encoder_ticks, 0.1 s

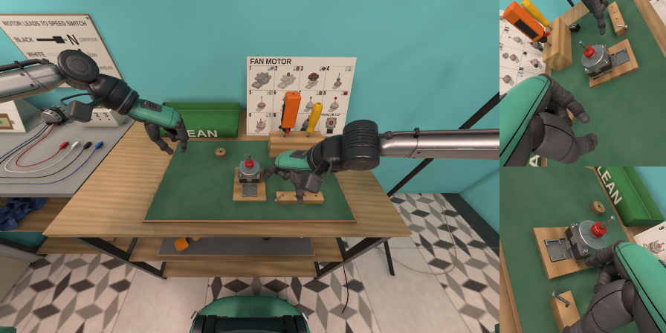R joints 122 59 -122 132 69 -41 39, 414 -89 84, -2 1 -100, 72 69 -1, 69, tips 16 -11 124, 15 103 125, 6 43 74, -10 40 66, -21 39 60. L joints 116 66 -106 104 122 -60 -46, 486 200 154, 0 0 -100, -26 97 0, 7, tips 15 -31 125, 16 -62 126, 7 -44 74, -10 -40 66, -22 -39 60. Torso joints 224. Base. Head 0 39. Camera 149 0 453, 67 0 -74, 0 -100 0
3431,2722,659,3553,2834,1578,2487,69,16,-11,124,15,103,125,6,43,74,-10,40,66,-21,39,60,3363,2801,845,3230,3436,1364,1530,7,15,-31,125,16,-62,126,7,-44,74,-10,-40,66,-22,-39,60,224,0,0,2048,2049,2492

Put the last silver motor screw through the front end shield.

3431,2722,659,3553,2835,1578,2487,69,15,-9,124,15,103,125,6,43,74,-10,40,65,-21,39,60,3363,2801,845,3230,3436,1364,1530,7,15,-31,124,16,-62,126,7,-44,74,-10,-40,66,-21,-39,60,224,0,0,2048,2049,2492
